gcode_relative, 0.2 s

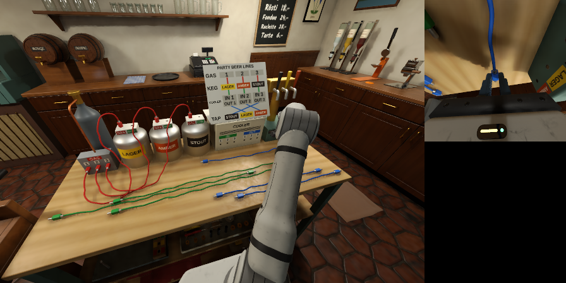R 590 -513 851, 6 -49 -87, 100 0 6, 15. Base. Camera 8 129 1396, 78 -20 -60, -24 -97 0

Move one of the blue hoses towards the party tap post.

G91 G1 X0.5 Y-51.5 Z-0.9 A0.0 B1.7 C-0.2 S0.0
